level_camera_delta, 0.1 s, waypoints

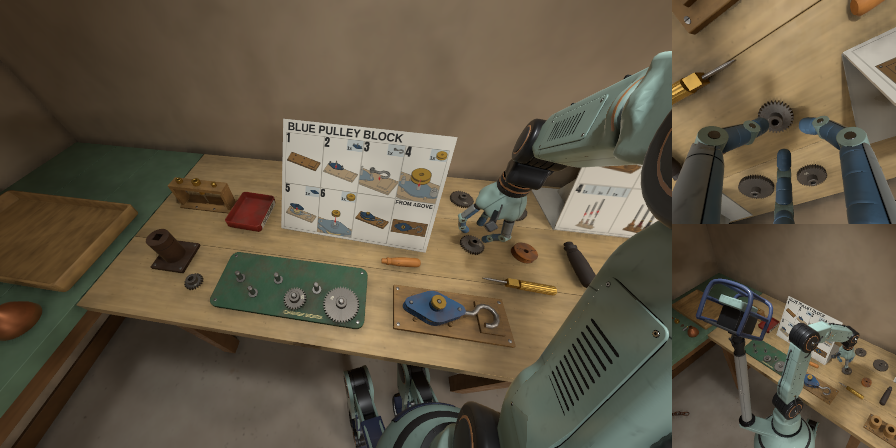R 365 476 365, 3 100 5, -40 -3 92, 40, tips 0 -28 146, 24 14 147, -25 14 147. Base. Camera 557, 0 78 63, 100 0 0

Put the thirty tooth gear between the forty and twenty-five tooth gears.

R520518506494500504499i500501499m500499500 B500500500
